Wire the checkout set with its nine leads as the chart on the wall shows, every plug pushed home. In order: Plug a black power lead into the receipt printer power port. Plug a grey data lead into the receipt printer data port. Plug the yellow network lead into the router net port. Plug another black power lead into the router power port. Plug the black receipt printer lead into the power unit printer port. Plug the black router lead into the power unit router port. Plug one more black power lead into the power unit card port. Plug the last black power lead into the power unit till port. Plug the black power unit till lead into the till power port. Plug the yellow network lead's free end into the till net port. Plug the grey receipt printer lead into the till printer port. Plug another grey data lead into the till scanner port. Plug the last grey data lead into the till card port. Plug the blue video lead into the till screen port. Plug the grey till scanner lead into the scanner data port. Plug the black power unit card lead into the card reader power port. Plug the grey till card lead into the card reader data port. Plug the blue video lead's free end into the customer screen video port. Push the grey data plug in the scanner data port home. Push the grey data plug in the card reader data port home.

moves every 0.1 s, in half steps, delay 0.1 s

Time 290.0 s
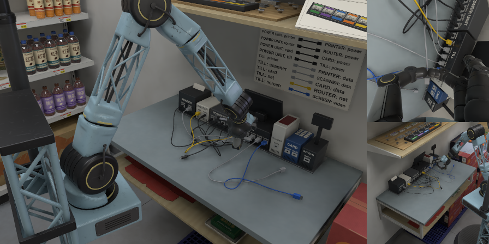C530 R568682541521581555534441573000t500487658i530595676m500508660r470597676e478541484

R540516498525446502500
R543520493524446500500
R549522492524446498500
R551526492524446496500
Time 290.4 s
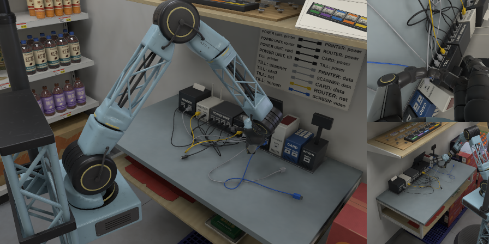C530 R576684541495570571504429570000t500487658i530595676m500508660r470597676e500553485

R554528493523446494500
R554530497523450494500
R555534501522454497500e602606478
R556538507520458497500e593610475
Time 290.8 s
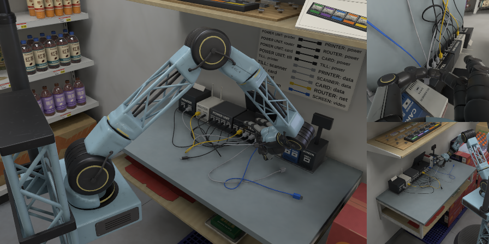C530 R587689540470558575476419553000t500487658i530595676m500508660r470597676e522572482

R557542513518466497500e583614476
R545540517512478498500e560594484
R529530516508490499500
R514516510504496499500
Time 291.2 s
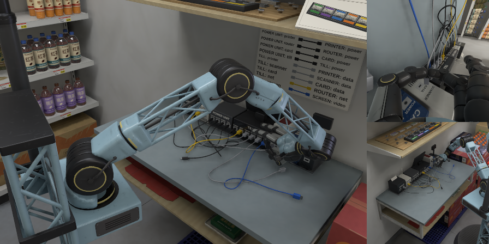C530 R598697543452551571462414535000t500487658i530595676m500508660r470597676e539594478

hold
R502502502500502500500
Rr500499500
Rt500507496i500498500m500488493
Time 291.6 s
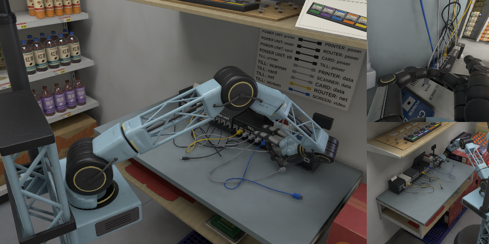C530 R600699544450549571462414533000t500487658i530595676m500508660r470597676e542599478

Rt500506497i500511494m500490494r500509495
Ri500511494r500511494
Ri500511494m500489494r500511494
Ri500511494r500511493
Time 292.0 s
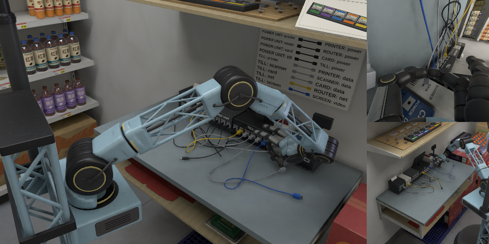C530 R600699544451549572462414533000t500487658i530602673m500509660r470603672e542598478

Ri500511493r500510493
Ri500510493r500510493
Ri500510492r500510492
Ri500509493r500510492
